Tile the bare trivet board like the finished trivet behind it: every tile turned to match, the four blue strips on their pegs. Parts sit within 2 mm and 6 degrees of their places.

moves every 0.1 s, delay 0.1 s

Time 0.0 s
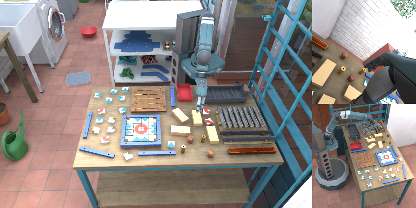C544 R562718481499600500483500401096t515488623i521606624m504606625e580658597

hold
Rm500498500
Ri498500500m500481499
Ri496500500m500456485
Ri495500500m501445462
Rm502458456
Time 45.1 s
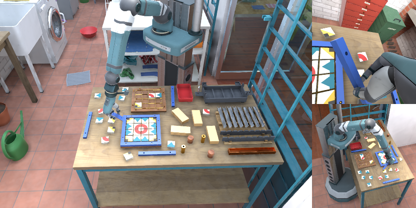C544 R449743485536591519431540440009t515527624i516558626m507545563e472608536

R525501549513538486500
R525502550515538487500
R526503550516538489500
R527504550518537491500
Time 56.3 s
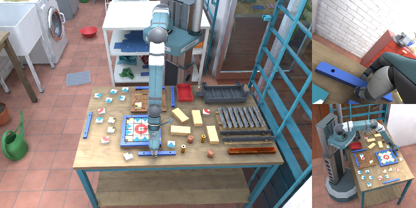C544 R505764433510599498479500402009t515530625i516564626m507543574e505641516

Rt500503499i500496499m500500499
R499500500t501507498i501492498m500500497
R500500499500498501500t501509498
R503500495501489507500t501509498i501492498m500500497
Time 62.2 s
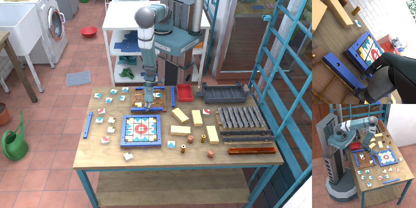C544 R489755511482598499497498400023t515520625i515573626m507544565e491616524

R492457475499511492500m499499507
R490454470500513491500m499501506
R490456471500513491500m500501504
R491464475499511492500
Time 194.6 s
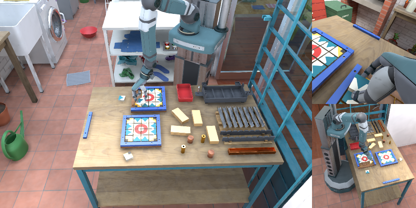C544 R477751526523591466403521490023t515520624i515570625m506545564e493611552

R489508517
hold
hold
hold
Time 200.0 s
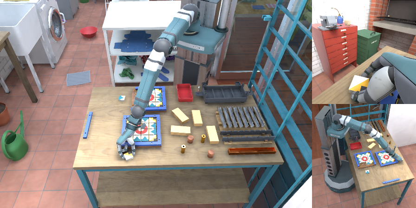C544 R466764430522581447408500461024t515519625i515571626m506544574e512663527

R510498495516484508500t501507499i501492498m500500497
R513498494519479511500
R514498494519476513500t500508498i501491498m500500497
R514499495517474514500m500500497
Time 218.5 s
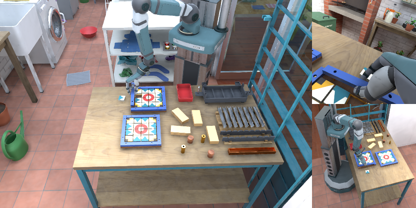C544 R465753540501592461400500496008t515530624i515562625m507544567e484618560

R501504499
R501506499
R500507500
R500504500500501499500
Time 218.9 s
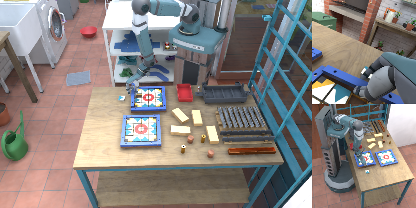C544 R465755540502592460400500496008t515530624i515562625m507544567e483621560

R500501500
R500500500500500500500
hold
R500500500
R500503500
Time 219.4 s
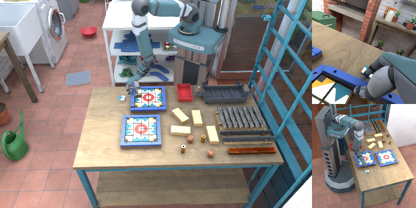C544 R465756540502592460400501497008t515530624i515562625m507544567e483621560

R501506500
hold
hold
R500500500
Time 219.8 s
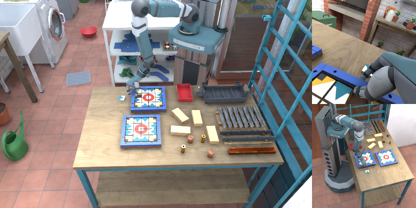C544 R465757540502592460400501497008t515530624i515562625m507544567e483623559

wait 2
R500503500
R500505501
R500506501
R500505501
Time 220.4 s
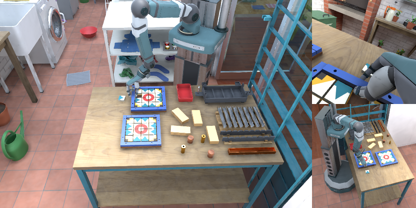C544 R465759540502592460400501497008t515530624i515562625m507544567e482625559

hold
hold
hold
R500501500t500502500i500498500
Rt500501500i500499500
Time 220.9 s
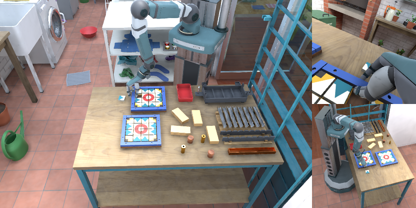C544 R465760540502592460400501497008t515530624i515562625m507544567e482625559

Rt500498500i500502500
R500499500t500496500i500504500
R500494500t500489500i500511500m500500502
R498489500t500481500i500520500m500499503
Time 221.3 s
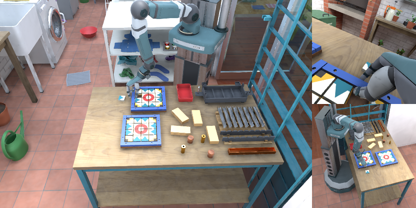C544 R465760540502592460400501497012t515527625i515565626m507544567e482625559

R490487501499502500500t500485500m499500505
R480488502498504500500m499500505
R467495503498506500500
R459502505498507501500m500500502
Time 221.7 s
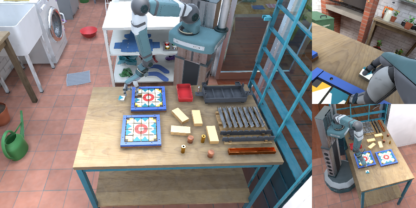C544 R459755540500591459400501501037t515511625i515583626m506544572e482620563

R464509505498506501500m500500501
R476512504499505500500
R488509502
hold
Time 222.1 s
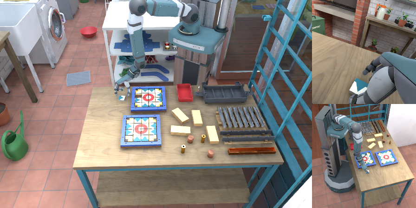C544 R447758541497590457400500508038t515510625i515583626m506544574e479624565

R499501501500500501500
R500500501
hold
hold
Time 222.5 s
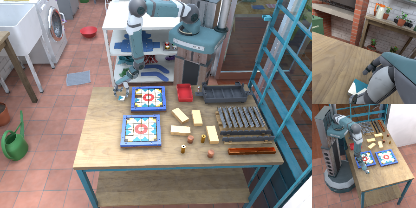C544 R445759542496590457400500509038t515510625i515583626m506544574e479625566

hold
R500505500t500504500i500496500
R500510500499501500500
R500511500t500504500i500496500
R501510500t500503500i500495500
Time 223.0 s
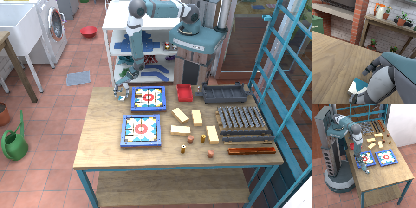C544 R445761542496590456400500510034t515513625i515580626m506544574e478628565

R500507500t500503500i500495500
R500504500t500503500i500495500
R500502501t500504500i500494500
Rt500505500i500494500
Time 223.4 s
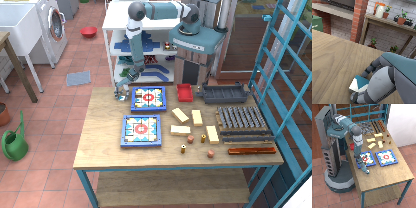C544 R446764542496590456400500510028t515517625i515575626m506544574e477630565

R500500500t500505500i500494500
Rt500500499i500497500
Rt500504499i500495499
R501498500t500507499i500493498m500500497
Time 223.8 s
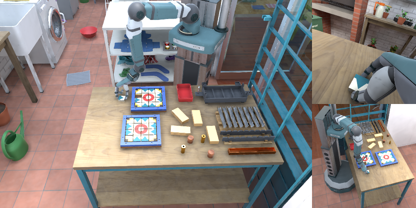C544 R446764542495590456400500510024t515518625i515571626m506544574e477630565

R504488500
R510478500500499500500t501508499i501493499m500500497
R525475501501497500500i501493499m500500497
R540478502502495500500m500500497
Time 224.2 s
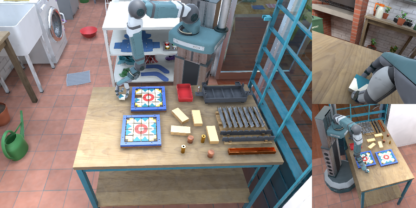C544 R449758542496590456400500509023t515519624i515570626m506544571e480623565

R548485501502493500500m500500497
R549492500501493500500
R539502500501495499500m500500497
R527508500501496499500
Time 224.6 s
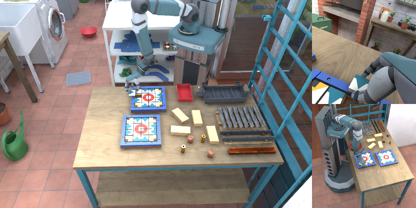C544 R466753543499591458400499501023t515520624i515570626m506544567e483619562

R514507499
R506503499500499500500
hold
hold
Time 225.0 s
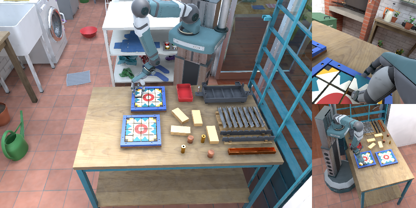C544 R473755543501591459400500497023t515520624i515570626m506544565e483623558

R499502499
R499503499
R500503500
R500503500
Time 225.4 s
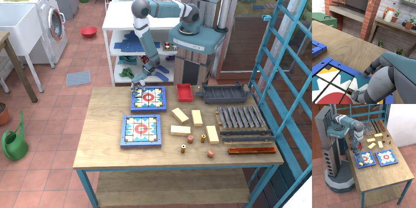C544 R473756543501591459400500497023t515520624i515570626m506544565e483624558

hold
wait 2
Rt500504499i500496499
R500501500t499500500i500499500
Rt500498500i500502500
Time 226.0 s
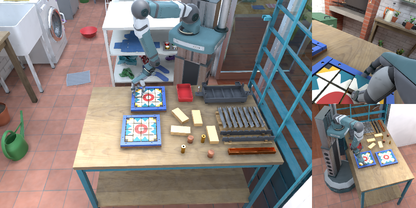C544 R473757543501591459400500497023t515519624i515570626m506544565e483625558

R500499501t500496500i500504500
R497488505502500501500t500494500i500508500m500500502
R492477511504499501500t500496500m500500505
R483471521509498502500t500499500i500504500m500500506
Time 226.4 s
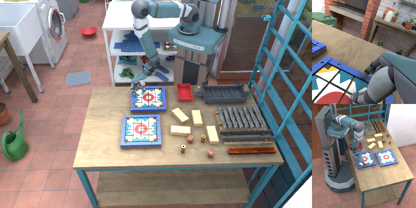C544 R472754544501592460400499496031t515514624i515576626m506544566e483619561

R476471531513497502500t500501500m500500506
R471472537515496502500m500500504
R469473540516495502500
R469476540516494501500
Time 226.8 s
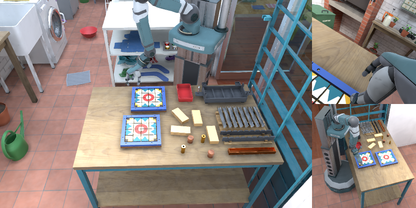C544 R462742558499597478400497491032t515515624i515579626m506543573e486602576

R470479539515494500500t500501500m500500501
R475486533512495500500
R481493526509496500500
R489498515505497500500
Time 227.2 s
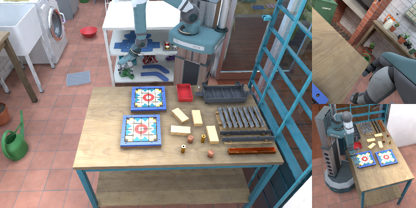C544 R451735573500600497402499482031t515515624i515579626m506543574e488595586

hold
hold
R500500501500500500500
hold
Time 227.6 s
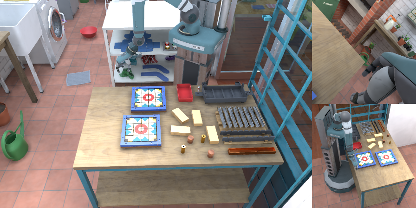C544 R448734575500600500402500481031t515515624i515579626m506543574e488594587

hold
hold
hold
hold
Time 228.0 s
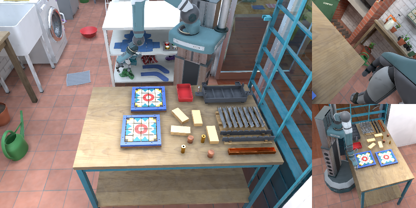C544 R448734576500600500402500481031t515515624i515579626m506543574e488594587

hold
hold
hold
hold
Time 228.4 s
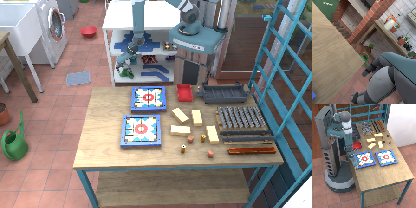C544 R448734576500600500402500481031t515515624i515579626m506543574e488594587

done
